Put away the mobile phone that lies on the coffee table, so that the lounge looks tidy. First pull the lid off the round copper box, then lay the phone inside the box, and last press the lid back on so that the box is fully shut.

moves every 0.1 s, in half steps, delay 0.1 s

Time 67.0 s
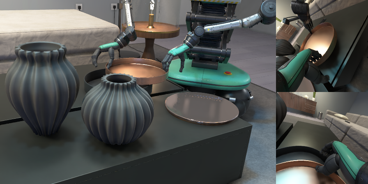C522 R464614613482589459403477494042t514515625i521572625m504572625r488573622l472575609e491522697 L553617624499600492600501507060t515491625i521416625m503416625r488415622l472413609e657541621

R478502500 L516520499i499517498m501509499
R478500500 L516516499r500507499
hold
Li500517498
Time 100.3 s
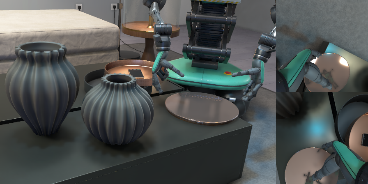C522 R543610553564569466430571511096t515489623i523604625m506604625r490540566l479539559e524538650 L613609548417551479446417513096t515513623i521395624m504393625r488393622l472399604e679544634

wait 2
R500502500
hold
Ri500501500m500501500r500499505l500499501
Rt500499500i499501500m499501500r499501525l501497514
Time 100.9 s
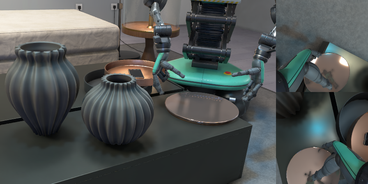C522 R543610553565568465431571510096t515489623i523604625m506604625r490540566l479539559e525538649 L613609548417551479446417513096t515513623i521395624m504393625r488393622l472399604e679544634

Ri498502499m498502500r497526549l499509538
Rt500499500r497557548l493542546
Rr499556527l491562526
Rr500538505l495549504
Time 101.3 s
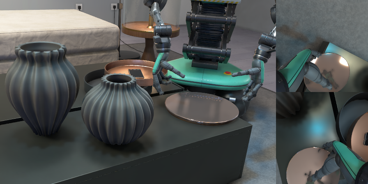C522 R543610553565568465431571510096t515488623i522605624m505606625r488566618l477551601e525538649 L613609548417551479446417513096t515513623i521395624m504393625r488393622l472399604e679544634

Rr500518498l499526493
hold
R500508498l500505497 L500508500
R500516498 L500518500
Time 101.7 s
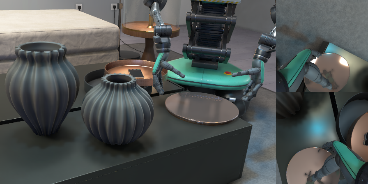C522 R543610553565568465431571510096t515488623i521606624m504606625r487606622l472602603e525538649 L613609548417551479446417513096t515513623i521395624m504393625r488393622l472399604e679544634

R502526498 L498532500
R502538500 L498544498
R502542500l500499501 L498546498
R504540499 L498542500
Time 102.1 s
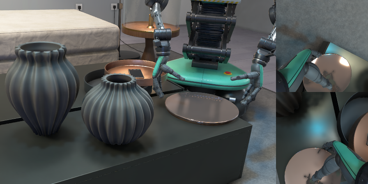C522 R543615552565568465431571510096t515488623i521606624m504606625r487607622l472605602e527538648 L613614548416551479446417513096t515513623i521395624m504393625r488393622l472399604e677544633

R506530499l501500500 L496532501
R508522499l500501500 L492522501
R512512498 L486512501
R516508497 L484508503
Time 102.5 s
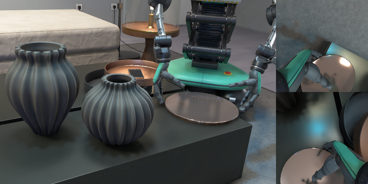C522 R545622552565568465431571510096t515488623i521606624m504606625r487607622l472604602e531537645 L612621548416551479446417513096t515513623i521395624m504393625r488393622l472399604e672545632

R518504497 L484504503r500501500
R516504497r500499500 L484502503m500501500
R514504497 L484502501
Rm499496501r500496501 Lm499503501r499504501
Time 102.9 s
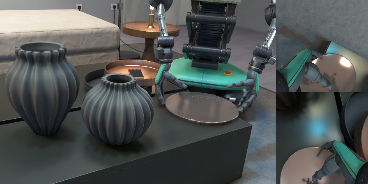C522 R547622552564569465430570510096t515488623i521606624m505609624r488610621l472605602e532537644 L610621548417552478445418513096t515513623i521395624m505391625r488391621l472399604e672545632

Rm499495501r500495501 Lm499504501
Rm499494501r500494502 Lm499505501r499505502
Rm498494502 L488504502501500506500r499506502
Rm498493502r499494502 Lm499505501
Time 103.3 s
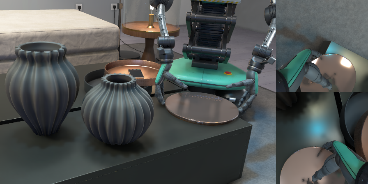C522 R547622552563569465429570510096t515488623i521606624m505609624r488610620l472605602e532537644 L610621548418553479444418513096t515513623i521395624m504391624r488390620l472399604e671545632

Rr499493502 L488502502m499505502r499507502
Rm499492502 Lm499506502r499507503
Rm499492502r500492503
Rm499492502 Lr499507503
Rm499491502 Lm499506501r499508502
Rr500492502
Lm499506501r498508502
Rm499491501r500492502
Lm498506502r498508502
Rr500492502
hold
Rm499491502 Lm499507501r499508502
Rr499492502
hold
Rr499491502 Lr499508503
hold
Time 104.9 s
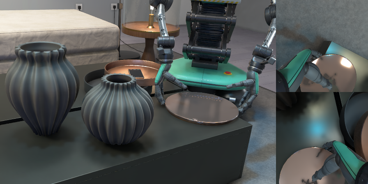C522 R546622552563570466429569510096t515488623i521606624m504607625r487607621l472605602e532537644 L611621548418553479444418513096t515513623i521395624m504394625r487392622l472399604e671545632

hold
Rr500492502 Lr500509502
hold
Rm499491501
R514500497 L484498501
R514496497 L484494501m500506501
R516490497 L484488501e510498500
R515482495 L486480503
R515476495e484502511 L486474503
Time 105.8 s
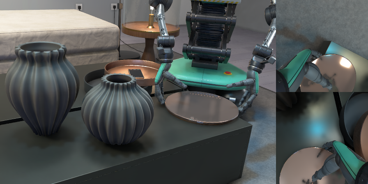C522 R546621552563570466429569511096t515488623i521606624m504607625r487607621l472605602e531538645 L610620548418553479444418513096t515513623i521395624m504393625r488392621l472398604e673545632

R514474497m498490501r500491502e482500512 L486472503
R514478497 L484476501
R514484497m499490502 L486482501r499510502
R514490497 L486488501
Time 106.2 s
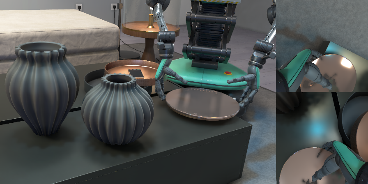C522 R546616552563570465429569510096t515488623i521606624m504606625r487607621l472605602e528538647 L610616548418553479444418513096t515513623i521395624m504393625r488392621l472398604e675544632

Rm499491502 Lm499507501
hold
hold
hold
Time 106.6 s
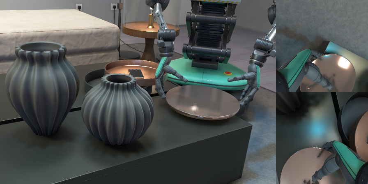C522 R546615552563570465429570510096t515488623i521606624m504607625r487607621l472605602e528538647 L610614548418553479444418513096t515513623i521395624m504393625r487393621l472398604e675544632

R514492499 L484490503
R512480500 L482478503
R511462502497502494500r500492503 L483460505499498506500r500510503
R507448505m500490501 L479446508497500507500
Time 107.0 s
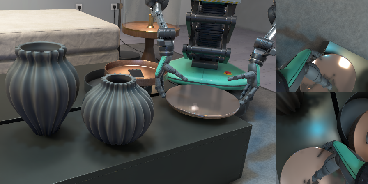C522 R546613552563570465429569510096t515488623i521606624m504607625r487607621l472605602e527538648 L610612548418553479444418513096t515513623i521395624m504394625r487393621l472398604e676544633

R500440510495502495500 L472440513
R493442518r500491502 L466440516497502507500r500510503
R483446532497504494500 L455444523499504506500
R475452541499506494500 L445450531499506506500
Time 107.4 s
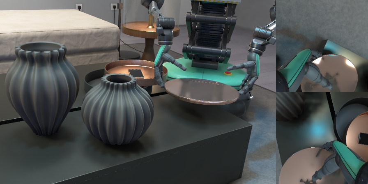C522 R543601555562569463429569510096t515488623i521606624m504606625r488607622l472605602e521539654 L608601550418553478444418515096t515513623i521395624m504394625r487393622l472398604e679544635

R465462551499508494500e453498555 L434462537501508508500e492504499
R458474557499510494500e452496562 L426472542501510508500
R453484564499510494500e454494568 L421480545501510506500
R449492566499510494500m498491502 L417488548501510506500
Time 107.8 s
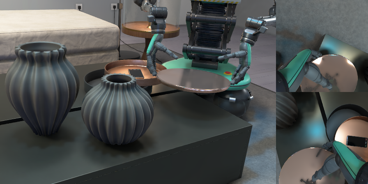C522 R534593565560569460429569513096t515488623i521606624m504606625r488607622l472605602e512539666 L598593557417552483445418518096t515513623i521395624m504394625r488393622l472398604e678545635

R446496569499510494500 L414492551501512508500r500511502
R446496569499510494500 L414494551501512508500
R446496569499512494500 L414494551501510506500
R448496569499512494500 L416494550501510506500
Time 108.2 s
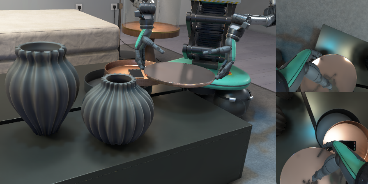C522 R521592579557569455430569518096t515488623i521606624m504607625r488607622l472605602e503536681 L583592566415552490447418522096t515513623i521395624m504394625r488393621l472398604e671547636

R448498569499510494500m499490501 L416496552501510506500m500506502e462506501
R447500567499510494500e468458567 L416496552501510508500
R449502566499510494500 L416498552501510506500
R449502566499510494500 L416500552501510506500
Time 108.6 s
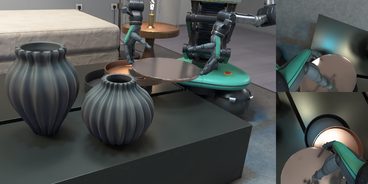C522 R507591593554569451432570524096t515488623i521606624m504607625r488607622l472605602e497530695 L569591576415552495448418526096t515513623i521395624m504393626r488393621l472398604e664548636

R449504566499510494500 L416500552501510506500r499510503
R449504564499510496500r500491501 L416500552503510508500
R449504564497512496500 L416500552503510508500m499507501
R450502562497512494500 L418500552503510506500e449498501
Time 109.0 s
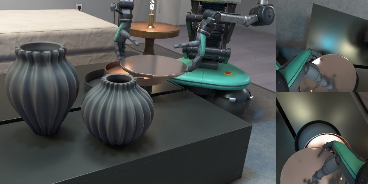C522 R494592607550569448434570528096t515488623i521606624m504607625r488607621l472605602e493521708 L554591585415552502450418530096t515513623i521395624m504393626r488393622l472398604e654549637

R456504557497510494500m500490501 L424502549501508506500e453496501
R462508548499508496500 L433504543501508506500e458496502
R472512536499506496500r499492503 L444506537e466496504
R480514526499506496500 L454508529503504506500m499507500e477494494
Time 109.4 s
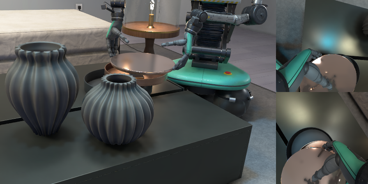C522 R483592619547569444436570532096t515488623i521606624m504606625r488606621l472605602e493515717 L541592594415553507452419533096t515513623i521395624m504393626r487393622l472398604e645548637

R488516521m499491502 L462510523503504508500e484492489
R493514516497504496500 L465510521e486492488
R496512511 L471508520503502506500m499506501e490494490
R501508506497504494500 L476504515e492496489
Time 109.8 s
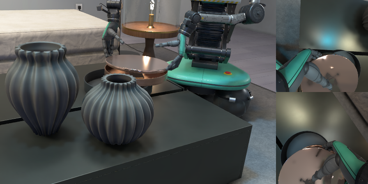C522 R478595625545569444437569534096t515488623i521606624m504607625r487607621l472605602e494514720 L535595597415552509453418534096t515513623i521395624m504394625r487393622l472398604e642547635

R506506499
Lr500511502
hold
Lm500506502
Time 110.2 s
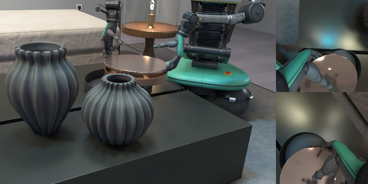C522 R476596626545569443438570535096t515488623i521606624m504607625r487607621l472605602e494514721 L534596598416553510453419534096t515513623i521395624m504394625r487393622l472398604e641546634

hold
R511504496m499489501 L487498508
R511506496499500496500r500490502 L489502508e502496489
R511510496 L489506508505500505500m499506501e503494483
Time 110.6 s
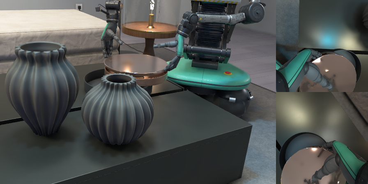C522 R476596626545569443438570535096t515488623i521606624m504607625r487607621l472605602e494514721 L534596598416553510453419534096t515513623i521395624m504394625r488393621l472398604e641546634

R513512494499500494500m499490502 L491508508e501494486
R513514494 L491508508505500505500
R511512494499502494500 L489506508
R511510496 L487506508
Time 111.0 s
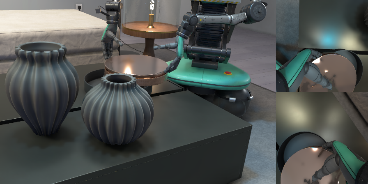C522 R477598626545569444438570535096t515488623i521606624m504606625r488606621l472605602e494515720 L534598598416553511453418534096t515513623i521395624m504394625r488393621l472398604e642545631

R511510496r500492503 L487508508r499510503
R511510494 L487508508
R511510494 L487506508
R511508494r500491502 L489504508
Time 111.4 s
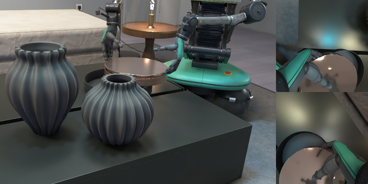C522 R477600627545569444438570536096t515488623i521606624m504606625r487607622l472605602e495516719 L534600598416553511453418533096t515513623i521395624m504394625r487393622l472398603e641545631

R511508494 L489504508r500511503
R511508494
Rm499491501 L487500508
Rm499492501
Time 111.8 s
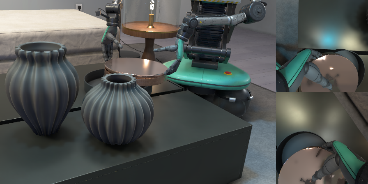C522 R477601627545570444438569536096t515488623i521606624m504605625r488606622l472605602e495516719 L535601598416553511453418534096t515513623i521395624m504394625r487394622l472398603e641545631

Rr500493501
Rm499492501 Lm499505501
Lr500510502
Rr499493502
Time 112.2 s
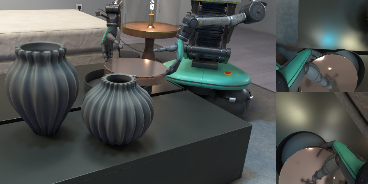C522 R477601627545569444438570536096t515488623i521606624m504606625r488607621l472605602e495516719 L535601598416553511453418534096t515513623i521395624m504394625r487393622l472398603e641545631

Lm499504501
hold
Rm499491502
R509504494 L487500508l500498499
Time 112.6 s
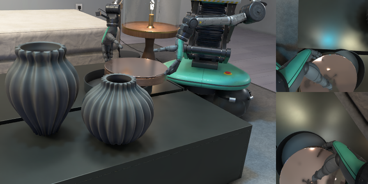C522 R477601626545569444438570536096t515488623i521606624m504607625r487607621l472605602e495516719 L534601598416553511453418534096t515513623i521395624m504394625r488393622l472398603e641545631

R507506495 L489502508
R504506497r500492502 L495504505
R500504500 L500504502
R494504503 L504502499
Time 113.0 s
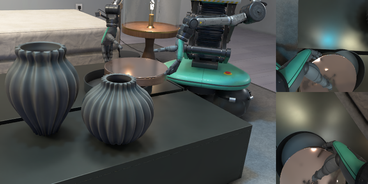C522 R476602627546569444438570536096t515488623i521606624m504605626r487605622l472605602e495517719 L535601598416552511453418533096t515513623i521395624m504396626r488396622l472396602e642545631

R491498506r500494502 L508496497m499502500r499507502
R491482506m499495500r500496501 L505480495m500501500r500505501
R500468502498498500500m500498500r500499500 L497468496500502500500m501498500r500503501
R520470496497490505500m501506499r500505499 L481470506493508495500m501496499r500498500e487490484
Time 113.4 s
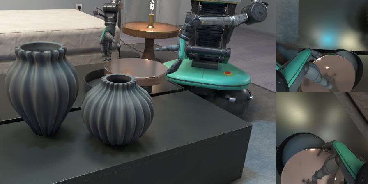C522 R475599628546568443439571536096t515488623i521606624m503598627r487600623l472605602e495516719 L536599598415551512455417533096t515513623i521395624m503397626r487401624l472396602e643545631

R542478494496482511500m501508499r500507498e499480518 L461478521486514492500r500494498e470486481
R559490491495478515500e503486518 L446490536482520489500r500493498e456476473
R569498489491474518500e507494517 L441496542477524488500e445466465
R571504489491474516500 L440502540477524486500e440458464
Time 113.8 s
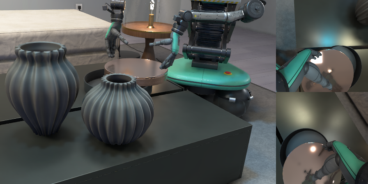C522 R484595626547570447429566525096t515488623i521606624m504606626r487606622l472605602e495513723 L528595603420558515454424546096t515513623i521395624m504394625r487395622l472396602e638543628

R561508489492478514500 L448508536479522488500e442460474
R541516492496486509500 L466518525486514492500e459472485
R522522496497492505500 L484524511493506497500e478482492
R508524499 L496524503e491490494
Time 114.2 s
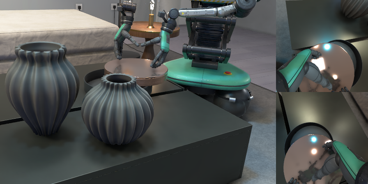C522 R495597625548572450421561512096t515488623i521606624m504606626r487607621l472605602e497514724 L519597609426565517456434561096t515513623i521395624m504394625r487394622l472396602e626535623

R500520500 L498518502e495492495
R498518500 L500516500
R500516500 L500518500
R500518500r500502500 L498520500r499498500
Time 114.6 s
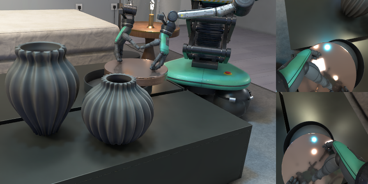C522 R495600625548572450421560511096t515488623i521606624m504606626r488605622l472605602e498516723 L519600609426565517456435562096t515513623i521395624m504394625r488395622l472396602e625534622

R502518500 L498518502r499496499
Rr499505500 L496518503r498495499
Rr498507499 Lr497494499
Rr498508499 L496516501r496493499
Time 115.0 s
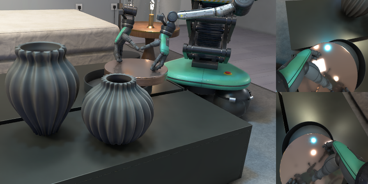C522 R495601625547574451420559512096t515488623i521606624m504606626r489602623l472605602e498517723 L519601609427567516455436562096t515513623i521395624m504394625r490397622l472396602e624533623

Rr497509498 Lr496492499
Rr497510498 Lr495491498
R504518497r497511497 L496518501r495490498
R504520497r496512497 Lr494489498
R504524499r496513496 L496520501r494489498
R504526499r496514496 L496522501r493488497
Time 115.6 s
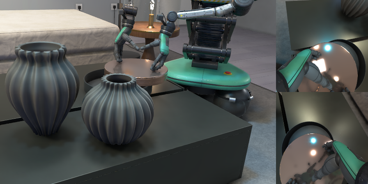C522 R495601625546574451420558512096t515488623i521606624m504606626r489602623l472605602e498517723 L519600609427567516455436562096t515513623i521395624m504394625r489397622l472396602e624533623

Rr496515496 Lr493487497
Rr496517495 Lr493487496
Rr496518495 L498524500r492486496
Rm500501500r495519494
R504522499r495520494 L498522500r492485495
R504516499r495521493 L498516500
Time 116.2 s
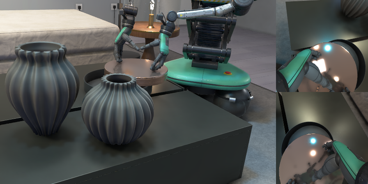C522 R495601625546574451419558512096t515488623i521606624m504606626r488601622l472605602e498517723 L519600609428567516455436563096t515513623i521395624m504394625r489397622l472396602e623533623

R504506499m500501499r495522493 L498506500r491484495
R502492500r495522493 L500494498
R494484501497500494500r495521492 L508486497505498503500r492486495
R480482502501504492500 L521484490509490506500
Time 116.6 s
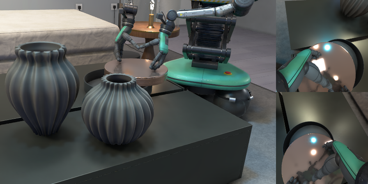C522 R495599625547573451420559512096t515488623i521606624m504607625r486615620l472605602e498516723 L518598609427566517456435562096t515513623i521395624m504394625r484388621l472396602e624534622

R467484498502506489500m500500501r499504498 L534486486512482510500r496494497
R453492497504510487500r503490505 L545492481516476511500r505507503e558514485
R442498496506512487500r504486506 L551498480519472513500r507511504e563516488
R438500495507512484500m500499500r503488504 L553500478519470513500r506511504e565520498
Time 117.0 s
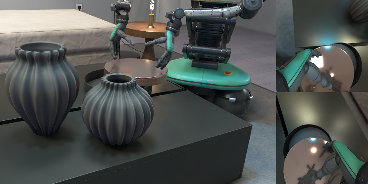C522 R488596624550571450426565517096t515488623i521606624m504607626r485618618l472605602e495513722 L526595606421560512452427549096t515513623i521395624m504394625r483384619l472396602e633536620

R438502495507512484500r502492502 L553504478519470513500r503506501e562526515
R443510498508510486500 L551512480516474511500e555528524
R451522501506508491500 L543522482514480510500r501501500e545520522
R470538502 L528538489507488505500e525512516
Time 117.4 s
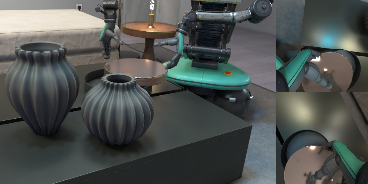C522 R475596624553568449434571526096t515488623i521606624m504606625r488608621l472605602e491512717 L536595601415552503451418530096t515513623i521395624m504394625r487393621l472396602e645541622

R488548500502502500500 L511548496e506506511
R502548500 L497548505e492504510
R511536496 L487536505e483500507
R521522494 L479520508e477498506
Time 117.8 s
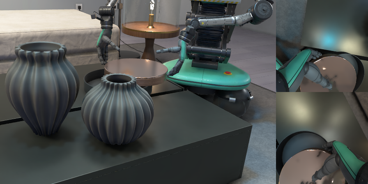C522 R473604623553568449436571528096t515488623i521606624m504606625r488607621l472605602e491516713 L538604601414551501451417526096t515513623i521395624m504394625r488393621l472396602e647543625

R527510491 L476510511e476498504
R523504492 L476504511
R521506492r499497501 L477502510502500502500m499503501
Rm499495501r499494502 L479502510m499505502r498504502
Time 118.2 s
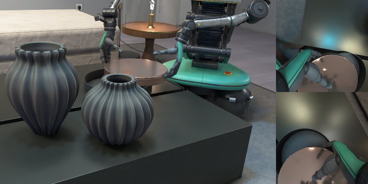C522 R477606622552569450434570528096t515488623i521606624m505611624r489612620l472605602e492518712 L535605601415553501449418527096t515513623i521395624m505389623r489389620l472396602e643543626

Rm499493502r499492503 Lm498507503r498506502
Rm499491502r498490503 Lm498509503r498508503
Ri499498501m499490503r498489504 Lm498510503r498509503
R513506495m499489503r498488504 L485502509m498511503r498509503
R513506495m499489503r498487504 Lm498512503r498510503
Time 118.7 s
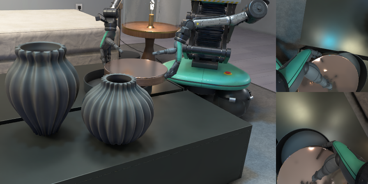C522 R477606622551570450433569529096t515488623i521607624m505611624r488612619l472605602e492518712 L535605601416554500448419527096t515513623i521394624m505389624r489389620l472396602e641543626

Ri500498501m499488503r498486504 Lm498512503r497510503
R513504495m499487503r498485504 Lm498513503r497510503
R515502495m499487502 L483496509m498513503r498510504
R515498493m499486502r499484504 L481490510m498514503r498511504
R513490494 L479484510
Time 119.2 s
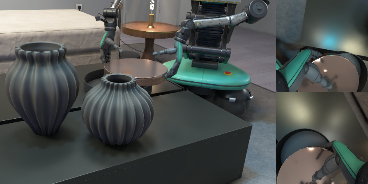C522 R477605622551570451433569529096t515488623i521606624m504610625r487611620l472605602e492518712 L535605601416555500447419527096t515513623i521395624m504390625r487390621l472396602e642543626

R510482490m499485502r499483504 L477476506m498515502r498512503
R505476485m499485502r499482504 L472468501m499517502r499513503
R498474478m500484502 L465466496r499514503
R489478472m500484502r499481504 L455470490m500518502r500514503e475484484
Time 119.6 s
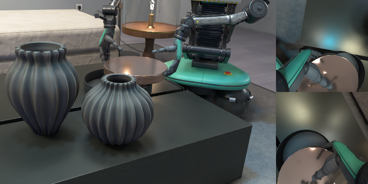C522 R475602621551570451433569529096t515488623i521605624m503609625r487610620l472605602e491516712 L534602600416555500447419527096t515513623i521395624m503390625r486390621l472396602e641542625

R481484465i500501500m500483502 L446476484502500512500m500518502r500515503e463474474
R476492460r500480505 L439482479m500519502e454466472
R474496456495502493500m500483503 L437484477m500519502r500515503e446462473
R472498456r500480505 L434484476e443460478
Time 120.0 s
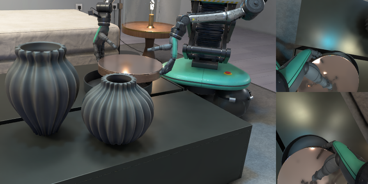C522 R468599615551570451433569528096t515488623i521605625m504608625r487609621l472605602e489516707 L527600594416554500448419528096t515513623i521395624m503391625r487392621l472396602e635538621

R474498456m500483502r499480504 L432486476502500510500m500520502e440458485
R474498456495502495500m500483502r499480504 L433488478e437456491
R478502459493502495500r499480504 L438488483500500512500m500520502r499515504e440458497
R483504462489502496500r499480504 L443490486496500513500m500521502e448464506
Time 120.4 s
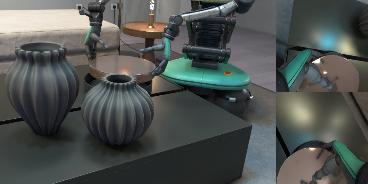C522 R458598607551570450433569527096t515488623i521605625m504607625r488608622l472605602e489520697 L517599586416554499448420529096t515513623i521395624m504392625r488392621l472396602e621527617

R490506469489502496500 L450492493496500513500
R500506478491502496500r499480503 L458494502498500513500r499516503
R509504484 L465492509m499521502
L472490513502502512500
